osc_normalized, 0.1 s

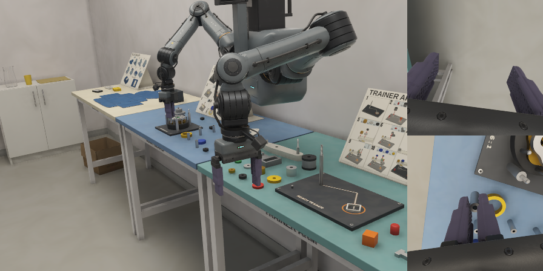R 329 -436 112, 0 0 -100, -73 -68 0, 13. L 349 599 172, 0 0 -100, 99 13 0, 94. Base. Camera 652 1496 601, -23 -93 -30, -96 26 -7

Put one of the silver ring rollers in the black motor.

[-0.036, -0.129, 0.040, 0.000, 0.000, 0.000, 1.00, 0.000, 0.000, 0.000, 0.000, 0.000, 0.000, -1.00, 0.000, 0.000, 0.000]
